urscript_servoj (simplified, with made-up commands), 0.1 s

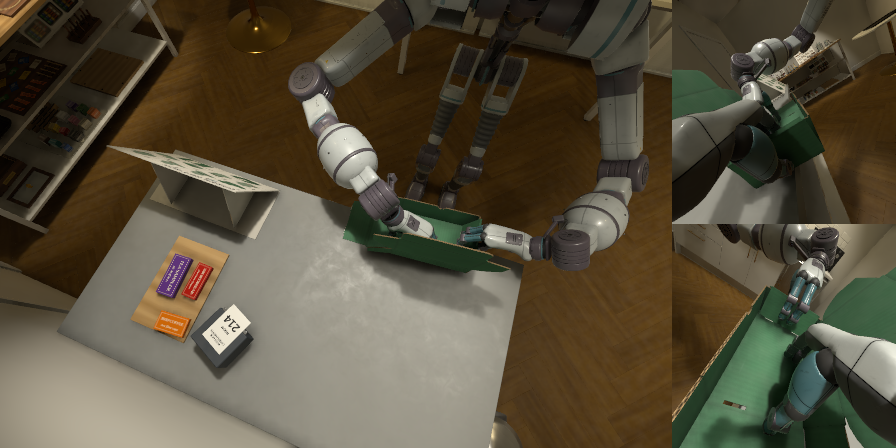R joints 81 43 -66 100 89 -63 -40, 674 -71 871, 1 2 -100, 7 100 2, 110, tips 21 -7 153, 29 124 155, 6 123 154. L joints 47 36 -22 105 91 -74 -54, 626 108 886, 3 -37 -93, -8 92 -38, 30, tips 22 -42 153, 30 -92 155, 6 -93 155. Torso joints 466. Base. Camera 1076 -120 1893, -34 -18 -93, -36 93 -5
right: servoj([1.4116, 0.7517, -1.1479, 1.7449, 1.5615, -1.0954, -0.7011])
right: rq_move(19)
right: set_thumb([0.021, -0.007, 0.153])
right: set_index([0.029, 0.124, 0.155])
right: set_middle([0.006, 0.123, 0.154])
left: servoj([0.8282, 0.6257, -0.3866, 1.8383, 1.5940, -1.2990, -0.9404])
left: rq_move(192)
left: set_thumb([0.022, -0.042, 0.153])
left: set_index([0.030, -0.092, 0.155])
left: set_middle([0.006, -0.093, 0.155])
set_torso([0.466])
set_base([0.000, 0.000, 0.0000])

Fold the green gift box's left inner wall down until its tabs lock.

right: servoj([1.3986, 0.7484, -1.1514, 1.7281, 1.5650, -1.0872, -0.7189])
right: rq_move(52)
right: set_thumb([0.021, 0.001, 0.155])
right: set_index([0.029, 0.124, 0.154])
right: set_middle([0.005, 0.118, 0.155])
left: servoj([0.8335, 0.6228, -0.3891, 1.8315, 1.5934, -1.3015, -0.9413])
left: rq_move(203)
left: set_thumb([0.022, -0.045, 0.153])
left: set_index([0.029, -0.087, 0.154])
left: set_middle([0.006, -0.090, 0.154])
set_base([0.000, 0.000, -0.0001])
